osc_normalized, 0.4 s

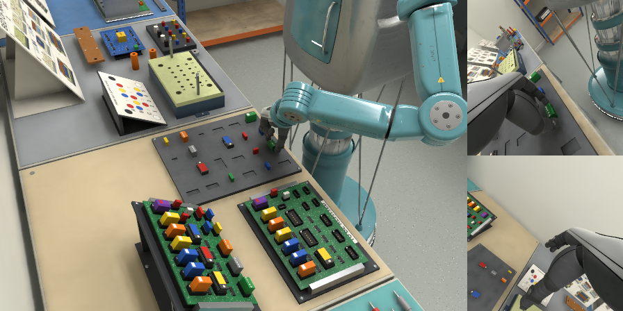R 467 69 393, 0 0 -100, 100 0 0, 96, tips 15 -12 123, 21 106 124, 4 106 125. L 329 177 19, 0 0 -100, 0 100 0, 19, tips 15 -23 124, 15 -70 126, 6 -43 75. Base. Camera 806 944 780, -32 -67 -67, -91 42 1

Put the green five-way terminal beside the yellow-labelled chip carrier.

[0.000, 0.000, 0.000, 0.000, 0.000, 0.000, -1.00, 0.000, 0.000, 0.000, 0.000, 0.000, 0.000, 0.000, 0.000, 0.000, 0.000, 0.000, 0.000, 0.000, 0.000, 0.000, 0.77, -0.001, -0.033, 0.000, 0.001, 0.038, 0.000, 0.000, 0.000, 0.000, 0.000, 0.000, 0.000]
